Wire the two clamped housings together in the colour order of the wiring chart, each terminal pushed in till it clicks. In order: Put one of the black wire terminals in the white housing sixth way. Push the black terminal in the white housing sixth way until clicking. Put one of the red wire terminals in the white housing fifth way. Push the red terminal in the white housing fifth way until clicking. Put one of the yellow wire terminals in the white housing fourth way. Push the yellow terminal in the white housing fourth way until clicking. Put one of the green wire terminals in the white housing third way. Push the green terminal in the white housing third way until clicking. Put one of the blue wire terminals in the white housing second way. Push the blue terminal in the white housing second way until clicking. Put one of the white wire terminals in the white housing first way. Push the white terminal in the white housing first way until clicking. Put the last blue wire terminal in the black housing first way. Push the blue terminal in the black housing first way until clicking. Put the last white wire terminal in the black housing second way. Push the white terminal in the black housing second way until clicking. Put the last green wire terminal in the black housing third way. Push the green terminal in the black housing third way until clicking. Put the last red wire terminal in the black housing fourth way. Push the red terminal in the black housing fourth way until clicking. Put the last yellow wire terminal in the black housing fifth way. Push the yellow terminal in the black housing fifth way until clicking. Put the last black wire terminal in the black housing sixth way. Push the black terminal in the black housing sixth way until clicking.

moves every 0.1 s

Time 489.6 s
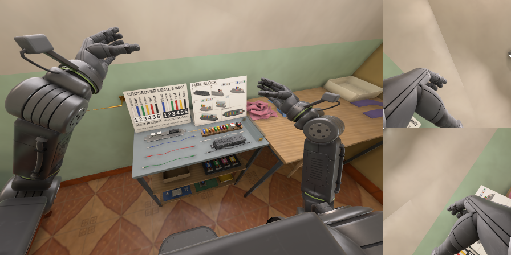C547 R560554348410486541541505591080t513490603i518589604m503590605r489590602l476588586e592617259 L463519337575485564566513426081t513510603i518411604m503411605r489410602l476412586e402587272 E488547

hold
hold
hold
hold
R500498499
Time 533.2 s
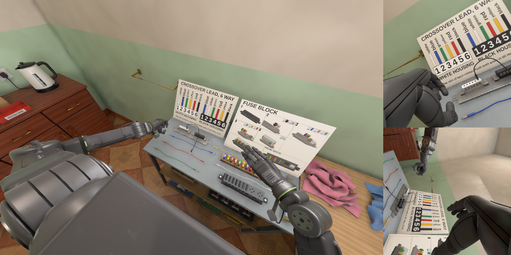C550 R560613304511563577429451551080t513490603i518589604m503590605r489590602l476588586e575621190 L463647369529594519470528409006t515474591i515447592m505464562r492466555l482467550e395583290 E529550

L480523480512510530500
L480532480511509527500
L481535482509508523500
L485530485507506516500e503515486
L491519491504503510500e502509492
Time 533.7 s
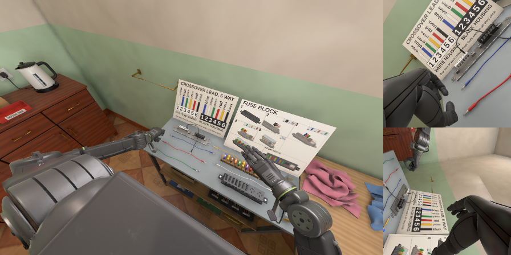C550 R560613304511563577429451551080t513490603i518589604m503590605r489590602l476588586e575621190 L454659363501595530451527417006t515474591i515447592m505464562r492466555l482467550e395588284 E529550

hold
hold
hold
hold
L507509501490500499500
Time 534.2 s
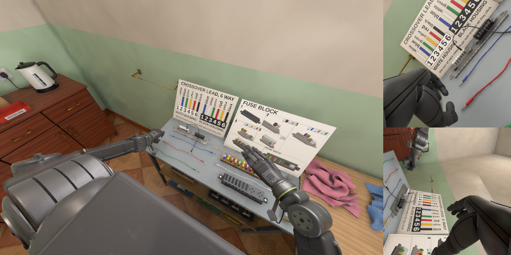C550 R560613304511563577429451551080t513490603i518589604m503590605r489590602l476588586e575621190 L454660363498595531450526417006t515474591i515447592m505464562r492466555l482467550e396589283 E529550

L511518504480499499500t500497498i500504498
L512525507474499499500t500499500i500501500
L509526507476499499500t500497499i500503499
L506523505483499500500t500500501i500499501
L503519502
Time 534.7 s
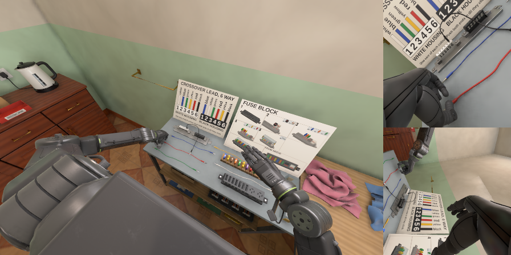C550 R560613304511563577429451551080t513490603i518589604m503590605r489590602l476588586e575621190 L458671364500600502451502413003t515472590i515449592m505464562r492466555l482467550e401586298 E529550

L502515499496500500500i500499500
L501512498t500501500
hold
hold
hold
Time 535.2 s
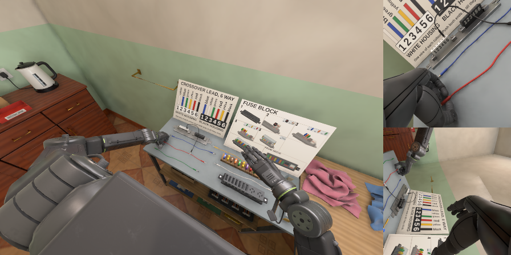C550 R560613304511563577429451551080t513490603i518589604m503590605r489590602l476588586e575621190 L458675364500600500451500413004t515473591i515448591m505464562r492466555l482467550e404589299 E529550

hold
Lt500497500i500503500
Lt500495500i500505500
hold
Lt500496500i501505500
Lt500497500i501505500
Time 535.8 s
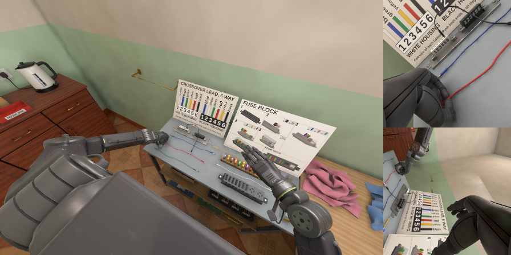C550 R560613304511563577429451551080t513490603i518589604m503590605r489590602l476588586e575621190 L458675364500600500451500413000t515469591i515453592m505464562r492466555l482467550e404589299 E529550

Lt500501499i500501499
L500500499t500498498i500502498m500500499r500500499l500500499
Lt501497497i501503497m500500497r500500497l500500498
Lt501496498l501500498
Lm500500497l501500498
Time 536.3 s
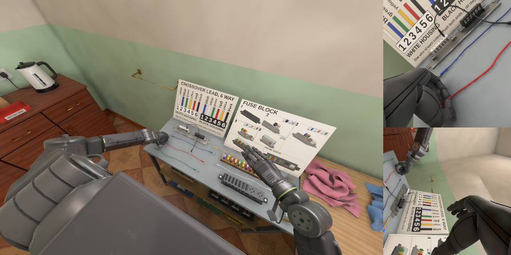C550 R560613304511563577429451551080t513490603i518589604m503590605r489590602l476588586e575621190 L458675364500600500451500413000t515468590i516454591m505464560r492466553l482467548e404589299 E529550

Lm500500497r500500498l501500498
Lr500500498
Lm500500497r500500498l500500498
hold
Lm500500498r500499498
L500497499t501492496i501508496m500499499l500499499
